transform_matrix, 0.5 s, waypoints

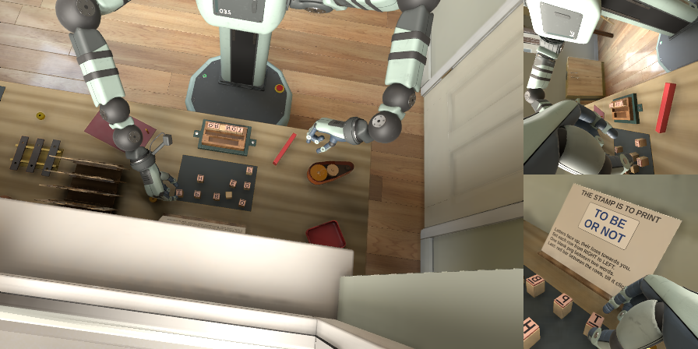R 638 -96 40, -4 53 -85, 99 13 4, 12, tips 13 22 104, 13 57 105, 5 36 62, -8 34 55. L 487 261 172, 38 -29 -88, 61 79 0, 13, tips 12 -21 104, 13 -58 105, 6 -36 62, -9 -34 55. Base. Camera 857 101 1026, -30 4 -95, -14 99 8
right matrix: -0.133 0.990 -0.040 0.638 0.839 0.134 0.528 -0.096 0.528 0.036 -0.848 0.040; gripper: 0.012; thumb: 0.013 0.022 0.104; index: 0.013 0.057 0.105; middle: 0.005 0.036 0.062; ring: -0.008 0.034 0.055
left matrix: -0.693 0.611 0.384 0.487 0.535 0.792 -0.295 0.261 -0.484 0.001 -0.875 0.172; gripper: 0.013; thumb: 0.012 -0.021 0.104; index: 0.013 -0.058 0.105; middle: 0.006 -0.036 0.062; ring: -0.009 -0.034 0.055
base: 0.000 0.000 0.000

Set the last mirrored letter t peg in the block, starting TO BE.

right matrix: -0.127 0.991 -0.041 0.638 0.838 0.130 0.529 -0.089 0.530 0.033 -0.847 0.029; gripper: 0.011; thumb: 0.013 0.023 0.104; index: 0.013 0.056 0.105
left matrix: -0.693 0.611 0.383 0.487 0.535 0.792 -0.295 0.262 -0.484 0.000 -0.875 0.172; thumb: 0.013 -0.022 0.104
